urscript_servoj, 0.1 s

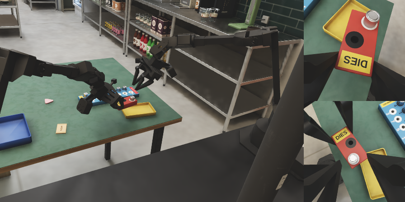R joints 40 21 85 22 52 128, 427 -78 963, 11 49 -87, 99 -16 4, 38. L joints 46 31 84 33 35 127, 418 2 895, 14 -60 -79, -97 -23 0, 44. Camera -365 344 1422, 73 -46 -50, -48 -87 11
servoj([0.7036, 0.3627, 1.4770, 0.3927, 0.9073, 2.2418]) # right
rq_move(108) # right
servoj([0.8096, 0.5480, 1.4691, 0.5758, 0.6115, 2.2239]) # left
rq_move(84) # left

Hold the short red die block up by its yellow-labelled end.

servoj([0.7037, 0.3638, 1.4774, 0.3942, 0.9009, 2.2439]) # right
rq_move(103) # left
